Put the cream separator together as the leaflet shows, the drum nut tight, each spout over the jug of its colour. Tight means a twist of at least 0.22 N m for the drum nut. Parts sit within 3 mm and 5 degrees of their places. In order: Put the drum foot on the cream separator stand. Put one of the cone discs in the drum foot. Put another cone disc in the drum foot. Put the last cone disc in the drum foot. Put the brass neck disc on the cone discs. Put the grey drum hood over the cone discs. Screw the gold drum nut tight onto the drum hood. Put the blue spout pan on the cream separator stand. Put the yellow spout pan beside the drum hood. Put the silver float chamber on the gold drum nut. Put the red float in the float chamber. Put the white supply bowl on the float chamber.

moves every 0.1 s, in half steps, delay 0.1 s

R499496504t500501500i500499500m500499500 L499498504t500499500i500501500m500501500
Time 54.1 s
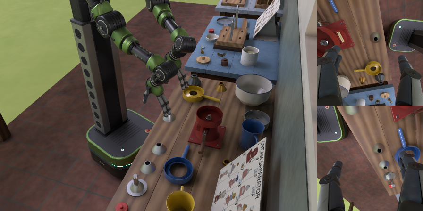C538 R485706509500600500575500434126t500425646i512574647m488574647e438620552 L507695547500600500425500566126t500575645i512426647m488426647e489615613

R497490489496506499500t500509500i500491500m500491500 L514494506499494499500t500491500i500509500m500509500
R495482466490516496500t500512500i500488500m500488500 L540490506494486494500t500488500i500512500m500512500
R486470435483532491500t500511500i500489500m500489500 L573484512493474490500t500489500i500511500m500511500
R478458406477546489500t500510499i500490499m500490499 L602480518490464487500t500489500i500511500m500511500
R461450389475556486500t500511500i500489500m500489500 L621476526490456484500t500489500i500511500m500511500
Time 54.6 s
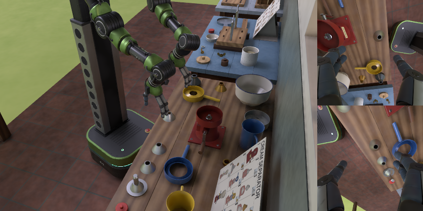C538 R484703501503600493565492424103t500439646i512559647m488559647e435621550 L517694548504600498418505557104t500561646i512440647m488440647e492616616

R447446384472562486500t500511500i500489500m500489500 L633474535489452483500t500489500i500511500m500511500
R432446388472566486500t500512500i500488500m500488500 L635474546490450482500t500489500i500511500m500511500
R420446393475570486500t500511500i500489500m500489500 L634474556492448483500t500489500i500511500m500511500
R409450405477572486500t500511500i500489500m500489500 L630476566490446484500t500489500i500511500m500511500
R399452414479572487500t500511500i500488500m500488500 L625478573492446486500t500489500i500511500m500511500
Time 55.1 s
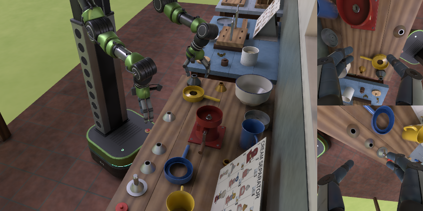C538 R472692477505596473523473407069t500456646i512542647m488542647e423625547 L544689557517598495405517526070t500544646i512457647m488457647e500620625

R389456427480572489500t500512500i500488500m500488500 L621478580492446486500t500489500i500512500m500512500
R383458438483572489500t500511500i500489500m500489500 L615478589492446486500t500488500i500512500m500512500
R377462452486572489500t500508498i500494499m500494499 L610478597493446487500t500495499i500504499m500504499
R373464465487572487500t500503500i500497500m500497500 L604480605493444487500t500485496i500511497m500511497
R370466479490572487500t500508498i500493499m500493499 L598480611493444487500t500495499i500504499m500504499
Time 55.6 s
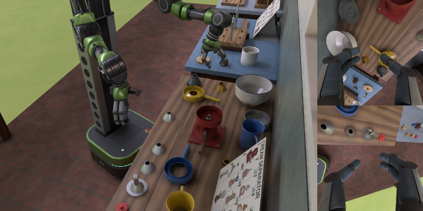C538 R448684464496593462474463411042t500470645i512529646m488529646e410631548 L567685574527596498404526488042t500529645i512471646m488471646e506625637

R369470492492572486500t500515496i500488497m500488497 L590482617494444489500t500489498i500509499m500509499
R368472506493570487500t500504499i500496499m500496499 L581482622493444490500t500505502i500498502m500498502
R370474519494570486500t500494502i500504501m500504501 L574484626493444490500i500497501m500497501
R371476531497572486500 L565484632493442490500
R375478544499572484500 L558484636494442491500
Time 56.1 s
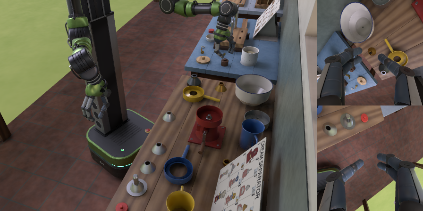C538 R422679464486592463432464436036t500473645i512526646m488526646e397638557 L584682598533594505418531451039t500528646i512473646m488473646e507631650

R379480557500572483500 L548486640493442493500
R385482568502570482500 L540486643493442493500
R392486584506570480500 L530488644492440494500
R399488597507570479500 L519488647492440494500
R410490611510570479500 L510488647492438494500
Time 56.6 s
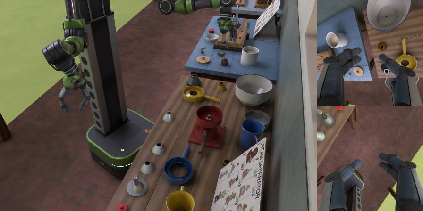C538 R399676478483595473406476477040t500471646i512528647m488528647e389644572 L592679627533593514446530421040t500529646i512472646m488472646e503636663

R421492622511570477500 L500488648492438494500
R437494632514568477500 L489490648490438496500
R451494638516566476500 L479490647490438496500
R468496641519562476500 L468490644489438497500
R479496641519556476500 L456492641489436497500
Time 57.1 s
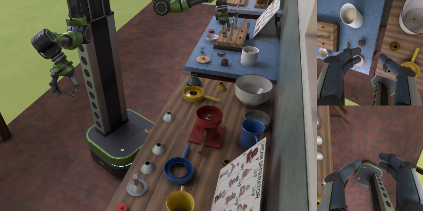C538 R387675504490599489403492521040t500471646i512528647m488528647e388647595 L589677656528594520485525404040t500529646i512472646m488472646e493641674

R492496626519548479500 L444492637487436498500
R498496603516538482500 L432494631487436498500
R502498571511524489500 L420494624486436500500
R501500538507514493500 L410494617486434500500
R500500517 L397494607484434501500
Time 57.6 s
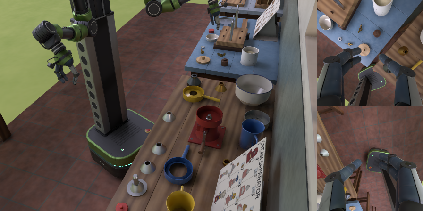C538 R386674524500600499410500544040t500471646i512528647m488528647e392646610 L576676682519596521528515405040t500529646i512472646m488472646e478645680

L387494597484434501500
L378496584483434503500
L371496571482434504500
L364498555482434504500
L358498541480434506500
